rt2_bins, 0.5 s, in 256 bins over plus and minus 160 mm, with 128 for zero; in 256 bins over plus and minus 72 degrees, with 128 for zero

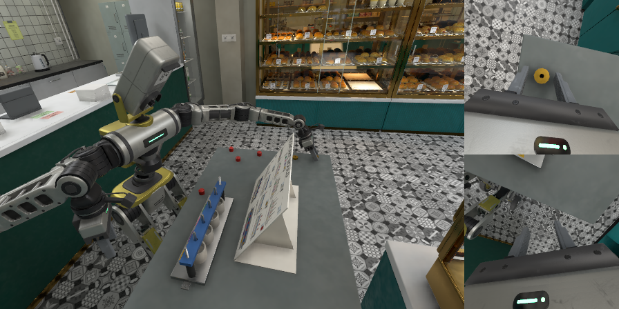R 295 -360 1044, 0 0 -100, 79 -62 0, 49. L 602 569 869, 47 12 -88, 26 -97 0, 51. Base. Camera 783 -521 1529, -46 72 -52, 86 51 -6

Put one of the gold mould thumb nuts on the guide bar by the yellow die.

0 128 128 128 128 128 128 141 129 128 128 128 128 128 222 128 128 128
